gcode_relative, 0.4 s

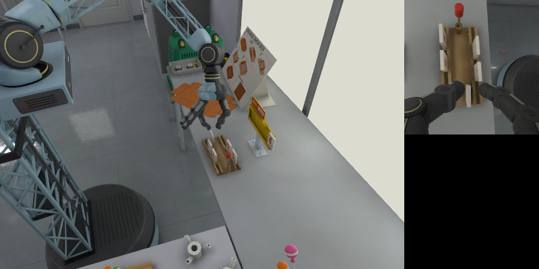R 644 -165 133, -16 -40 -90, -98 19 9, 19, tips 0 -22 176, 30 122 159, 0 20 178, -30 122 159. Base. Camera 322 -916 844, 25 69 -68, 93 -37 -4

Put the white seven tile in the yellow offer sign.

G91 G1 X-0.7 Y1.1 Z-1.0 A0.0 B0.0 C0.0 S19.2
